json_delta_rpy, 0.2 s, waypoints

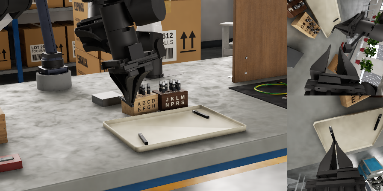R 460 -8 67, 18 14 -97, 6 99 16, 5. L 327 39 150, 72 -38 -57, 35 -52 78, 25. Camera 1297 -476 330, -83 50 -26, 52 85 -3

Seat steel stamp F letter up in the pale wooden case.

{"right": {"position": {"x": -17.0, "y": 10.3, "z": 20.0}, "rotation": {"roll": 7.5, "pitch": 6.3, "yaw": -1.5}, "grip": 0.00}, "left": {"position": {"x": 4.8, "y": -7.7, "z": 0.0}, "rotation": {"roll": -0.3, "pitch": 0.4, "yaw": 0.4}}}
